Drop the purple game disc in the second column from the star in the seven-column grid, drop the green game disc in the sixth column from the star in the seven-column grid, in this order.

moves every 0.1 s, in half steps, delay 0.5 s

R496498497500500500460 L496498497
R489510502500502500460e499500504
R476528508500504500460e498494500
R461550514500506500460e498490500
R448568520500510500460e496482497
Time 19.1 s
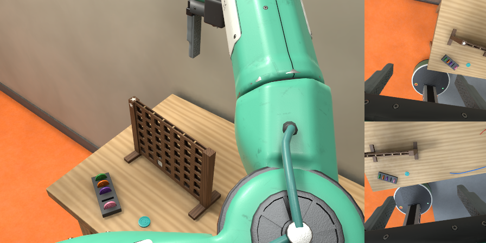C542 R516577365500600499579500439110e518562281 L426576456500600500579500438110e340552434

R440580523500512500470e497490506
R437586524500512500500e499512518
R433592526502512500500e499526528
R433592528502514500500
R435590526500514500500
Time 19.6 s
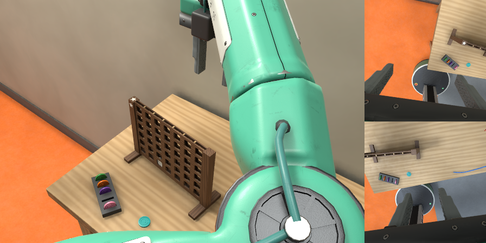C542 R509587369500600499576500435027e517559280 L426576455500600500579500438110e340552434

R435590526500514500500
R433590526502514500500
R435590526502514500500
R435592526502512500500 L498498498
R435592526500512500500
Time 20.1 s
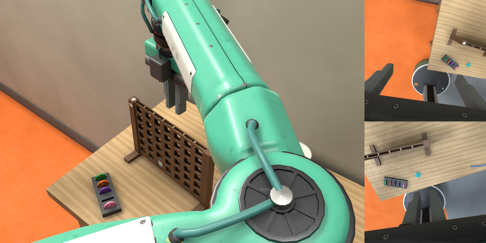C542 R493611376500600499568499426016e517564286 L426576456500600500579500438110e340552434

R433592526500514502500
R433590526502514502500
R435592524502514500500
R435590524502514498500
R435592524500514500500
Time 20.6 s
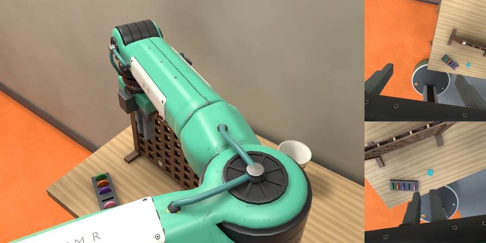C542 R476636383501600499559499419016e515575298 L426576456500600500579500438110e340552434

R437592524500512500500
R444592523502512500500
R450588518502512500500
R464578512502510500500
R481562505502506500500
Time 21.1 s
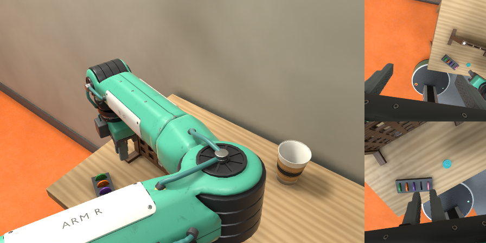C542 R459660390500600499548499412016e508588312 L426576456500600500579500438110e340552434

R492540501502504500500
R498514500
R498500500
hold
hold
